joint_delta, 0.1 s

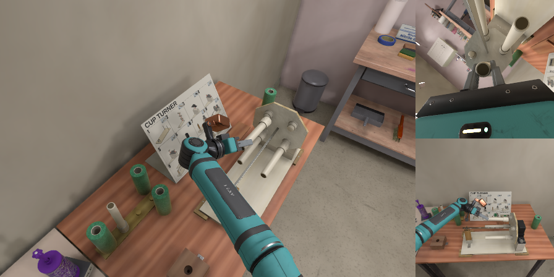R joints 45 9 90 -71 85 44, 410 -641 249, -64 -70 -33, 61 -19 -77, 26. Base. Camera 373 -39 948, 19 -63 -76, -95 -30 2

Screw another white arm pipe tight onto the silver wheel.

R501499503495496502475 B500500500
